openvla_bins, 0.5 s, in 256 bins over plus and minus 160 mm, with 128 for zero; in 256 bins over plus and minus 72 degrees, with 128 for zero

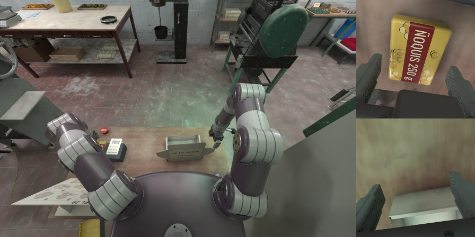R 234 142 872, 0 58 81, 7 81 -58, 92. L -583 178 914, -15 57 81, -4 81 -58, 94. Base. Head 0 54. Camera 912, 0 -58 -81

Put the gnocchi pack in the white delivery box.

128 128 128 128 128 128 251 134 146 154 128 128 128 254 128 128 128 128 128
